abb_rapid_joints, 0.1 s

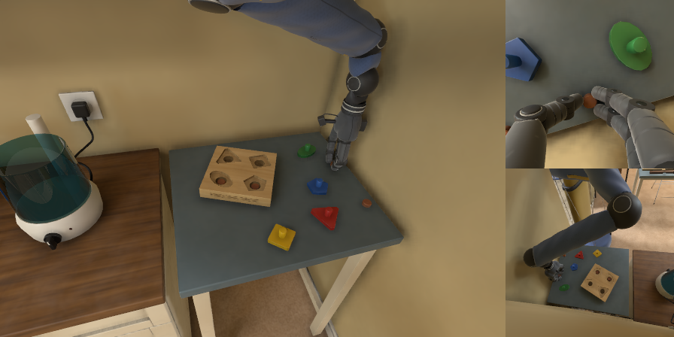R joints 77 35 121 104 70 -16 -134, 178 -832 22, 0 -1 -100, -8 -100 1, 14, tips 0 -22 176, 15 12 178, -15 18 178. Torso joints 857. Base. Camera 431 -177 551, 1 -75 -67, -100 -5 5
MoveAbsJ [76.7,35.2,120.5,103.6,70.0,-16.5,-134.5], vmax, fine, tool0;
g_MoveTo 14.0;
Set_thumb [0.0,-21.6,176.4];
Set_index [15.2,12.2,178.3];
Set_middle [-15.2,17.6,177.9];
Set_torso [856.9];
Set_base [0.0,0.0,0.0];

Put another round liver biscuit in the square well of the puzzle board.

MoveAbsJ [76.7,35.1,120.6,103.6,69.9,-16.5,-134.4], vmax, fine, tool0;
g_MoveTo 0.0;
Set_thumb [0.0,-15.8,175.5];
Set_index [15.2,11.1,177.4];
Set_middle [-15.2,13.2,177.1];
